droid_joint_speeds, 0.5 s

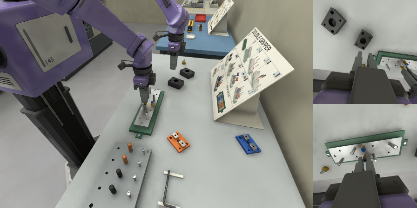R joints 130 -6 43 98 -27 -54 76, 432 32 73, 1 1 -100, 7 -100 -1, 12. L joints 144 17 12 102 -14 -56 35, 510 246 122, 0 0 -100, 0 -100 0, 19. Torso joints 771. Base. Camera 606 -409 471, -20 71 -68, 96 27 0

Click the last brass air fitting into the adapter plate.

[0.03, 0.02, 0.02, 0.01, 0.03, -0.03, 0.00, 0.99, 0.00, 0.00, 0.00, 0.01, 0.00, 0.00, 0.00, 0.80, 0.001, 0.000, 0.000, 0.000]
